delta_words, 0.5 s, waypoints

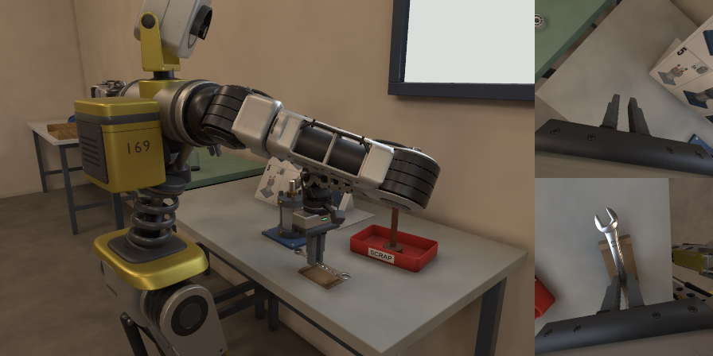R 105 432 843, -2 100 -2, -80 -3 -60, 12. L -190 276 1367, 17 91 37, 91 0 -42, 16. Base. Camera 473, 0 26 96, 100 2 0

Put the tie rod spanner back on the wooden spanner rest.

R down 10 tipaway 0 close 12 L right 0 tipaway 0 B500500500
